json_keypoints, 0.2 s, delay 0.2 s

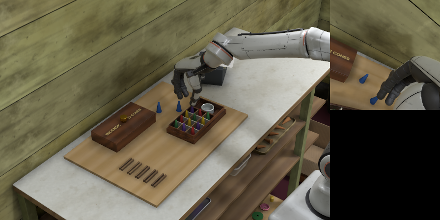R 609 63 101, 5 -3 -100, 98 -20 5, 33, tips 22 39 177, 33 94 178, 9 93 178, -14 57 94, -30 56 85. Camera -393 1241 1182, 55 -59 -59, -74 -68 -2
{"arm": {"points": [603.8, 65.8, 221.2, 583.6, 68.0, 100.0, 635.3, 57.2, 102.7], "thumb": [21.5, 39.2, 176.8], "index": [33.5, 93.6, 178.1], "middle": [8.6, 93.1, 177.6], "ring": [-13.9, 56.7, 94.0], "little": [-30.3, 55.6, 84.9]}}

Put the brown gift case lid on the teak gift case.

{"arm": {"points": [653.4, 149.6, 223.0, 633.4, 149.7, 101.7, 686.1, 145.8, 104.6], "thumb": [21.4, 38.4, 176.6], "index": [34.2, 93.2, 177.9], "middle": [8.6, 93.4, 177.7], "ring": [-14.0, 56.5, 93.7], "little": [-29.6, 55.0, 84.2]}}
